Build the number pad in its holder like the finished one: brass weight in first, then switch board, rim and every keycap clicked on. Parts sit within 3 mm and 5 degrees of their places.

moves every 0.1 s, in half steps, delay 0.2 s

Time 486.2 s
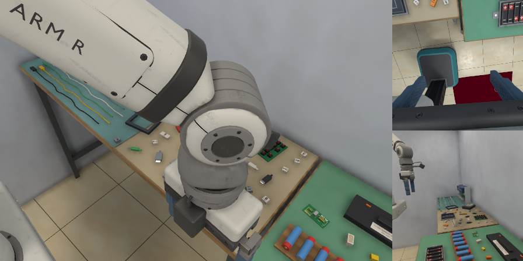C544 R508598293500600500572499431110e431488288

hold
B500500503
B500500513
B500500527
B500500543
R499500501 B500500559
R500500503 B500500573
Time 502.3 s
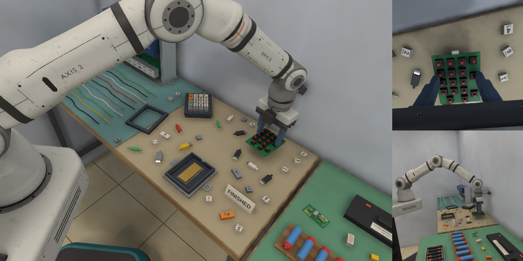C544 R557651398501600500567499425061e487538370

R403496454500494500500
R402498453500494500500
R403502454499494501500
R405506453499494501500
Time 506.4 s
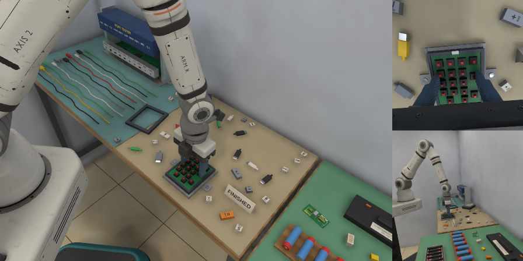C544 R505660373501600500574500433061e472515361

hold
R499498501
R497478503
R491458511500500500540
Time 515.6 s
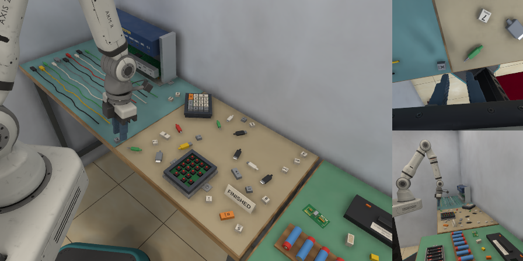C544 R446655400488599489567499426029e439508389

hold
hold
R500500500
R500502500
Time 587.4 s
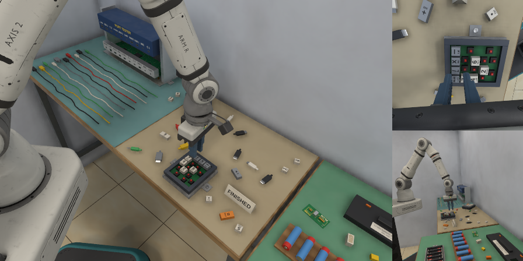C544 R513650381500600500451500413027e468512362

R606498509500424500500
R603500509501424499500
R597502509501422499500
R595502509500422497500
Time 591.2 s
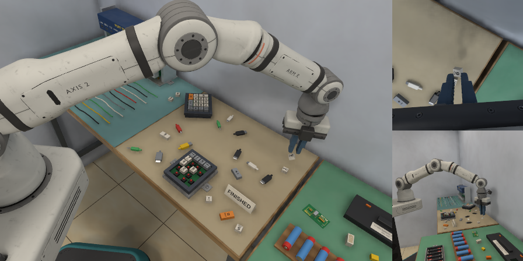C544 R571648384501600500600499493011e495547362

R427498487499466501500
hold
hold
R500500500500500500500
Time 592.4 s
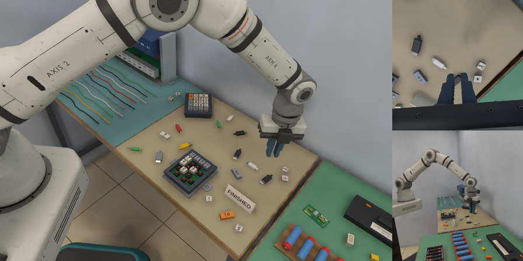C544 R562649379499600494599500486013e490538361

R510506490483578508500
R509506492483578511500
R507506493486578514500
R507506493488578514500
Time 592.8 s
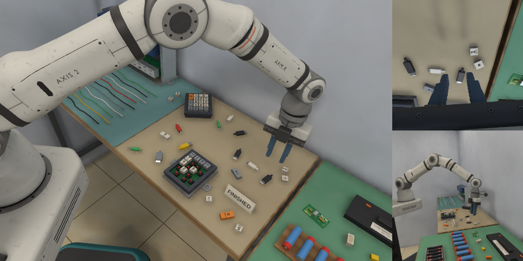C544 R565651377484598485570500428030e495548363

R507504493491578514500
R507504493493578515500
R509506495495578518500
R509506495498580518500
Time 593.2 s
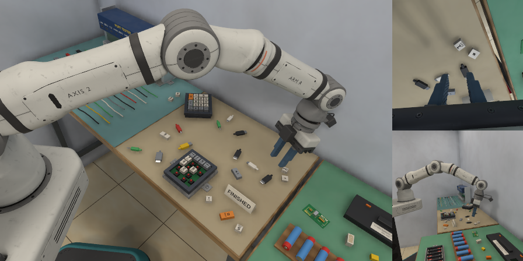C544 R566652375469595492525500403030e500562360

R507504493501578518500
R507504493504578518500
R506506494507578519500
R506506494510578516500
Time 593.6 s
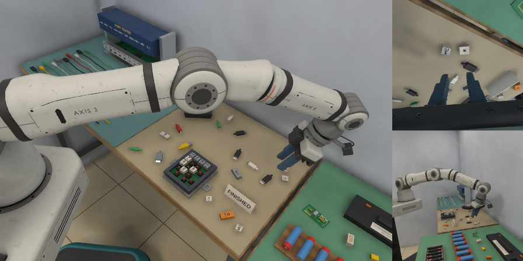C544 R568653374457588519460500408030e504574352

R507502493510578513500
R509504492512578513500
R510506493515578510500
R509506492515578507500
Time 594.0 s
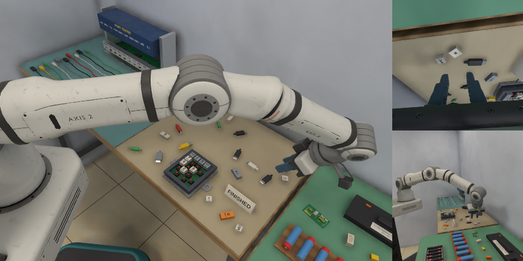C544 R569654373466582545420500439030e505568342

R509504492515578505500
R510506490515574505500
R512510489514562503500
R512512489511546500500
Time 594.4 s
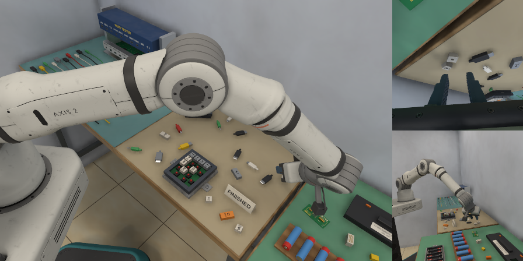C544 R571656371495574567400500493030e501555334

R507508493504524499500
R503502497501508499500
hold
hold
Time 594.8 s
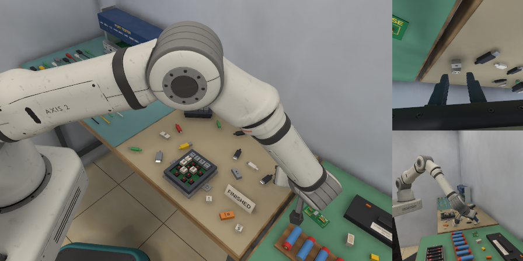C544 R573657369510571570401500515030e500551332

R501512501500504500500
R501526501500508500500
R499530501
R500524500
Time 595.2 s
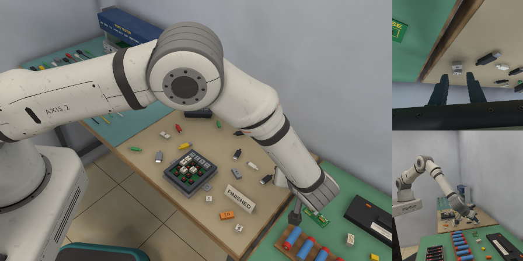C544 R573660370512571570402500518030e500553332

R500514500
hold
hold
R500500500500500500484
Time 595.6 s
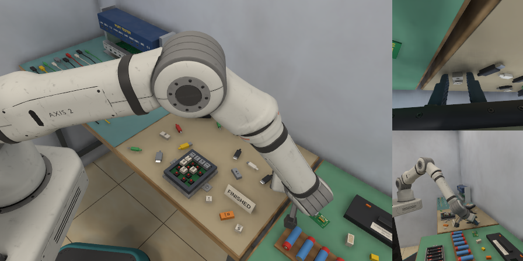C544 R573664370513571569402500518030e501555332

hold
hold
hold
R500500500500500500494
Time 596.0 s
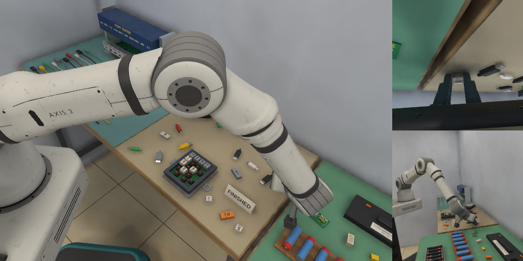C544 R573664370513571569402500518018e501555332

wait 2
R500478503490496501500
R497460506480490502500
R493458515459478503500
R490470524439466506500
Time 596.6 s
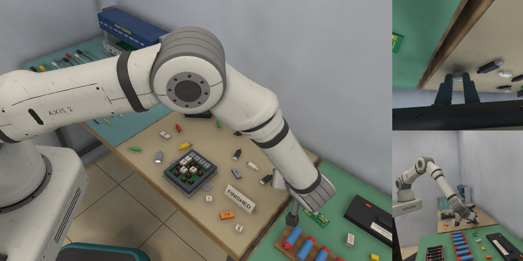C544 R573659370510576565401500515017e500551334

R491482531429462501500
R491492531427462496500
R490498530427462490500
R490502530427462484500
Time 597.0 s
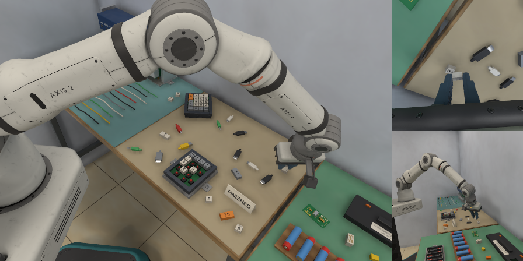C544 R571655376497597523401500489017e496546351

R490506530430462479500
R490510530431462475500
R488516528433462470500
R487520529436464468500
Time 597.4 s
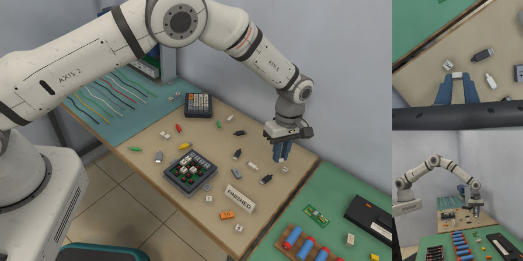C544 R569656382512595472408501462017e491546371

R488522531448470469500
R491526528464476477500
R495524515482486487500
R499518504493496496500
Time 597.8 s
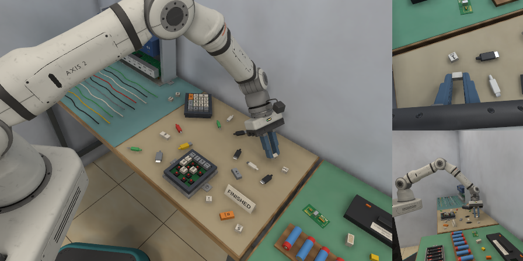C544 R567660389540574445419500442017e486553386

R499512499
R499508499
hold
R500500500500500500513
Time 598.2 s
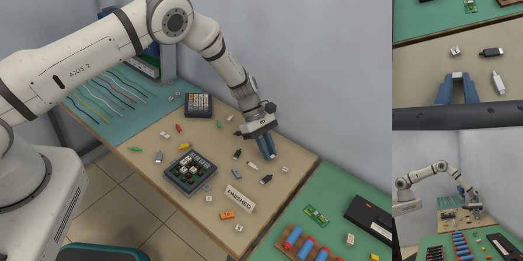C544 R566663389542571444420500440017e486556388

hold
hold
hold
R500498500
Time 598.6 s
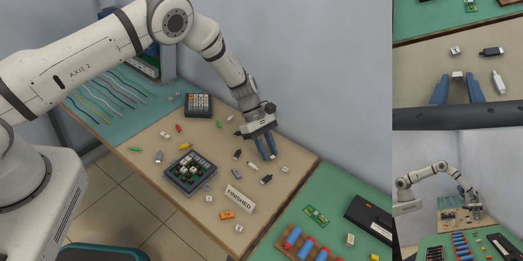C544 R566664389542571443420500440030e486556388

R500492500
R500484500
R500472500
R499466499
R499476499
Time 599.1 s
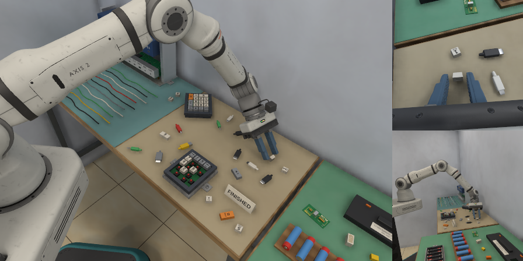C544 R567661389542571443420500440030e486553387

hold
hold
R504500496511500509500
R504500493525500520500
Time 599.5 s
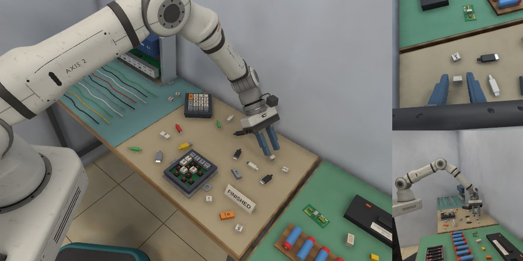C544 R566657389542571444420500440030e485551387

R504498490540500530500
R501500496552500539500
R501498499559502544500
R501500501560502545500
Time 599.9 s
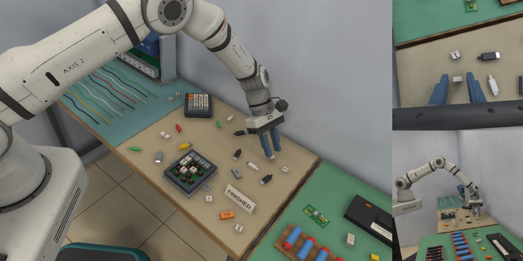C544 R567657388528588461420499440030e488545377

R503500503560500545500
R501500501559500544500
R500500500559500544500
R500500500557500542500
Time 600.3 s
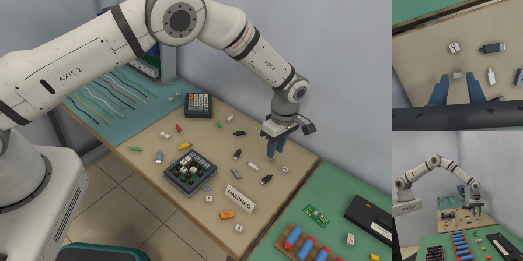C544 R567657388497600502420499441030e495549362

R501500501554500539500
R499500501547500535500
R497502500539500529500
R499502499532500525500
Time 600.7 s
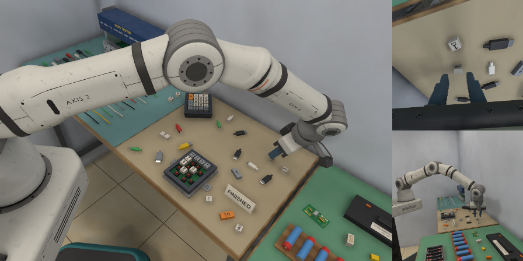C544 R568657388470586541420500441030e504567351

R499502499519500517500
R500502497508500509500
hold
hold
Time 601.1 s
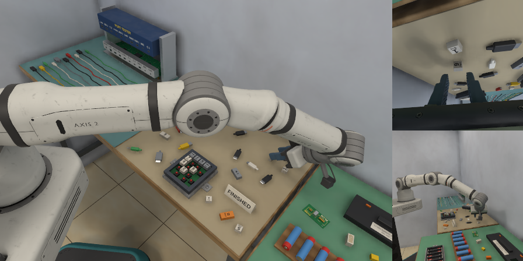C544 R568657387458572556420500440030e506582347

hold
R497514500
R496526501
R497530500
